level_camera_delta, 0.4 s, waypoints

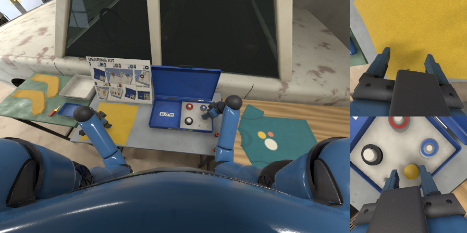R 203 644 392, -31 91 29, 68 0 74, 47. L -445 650 337, -20 93 31, 76 35 -55, 78. Base. Head 0 60. Camera 723, 0 87 50, 100 0 0

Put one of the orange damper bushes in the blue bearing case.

R430478459496552499500 L500500500 B500500500
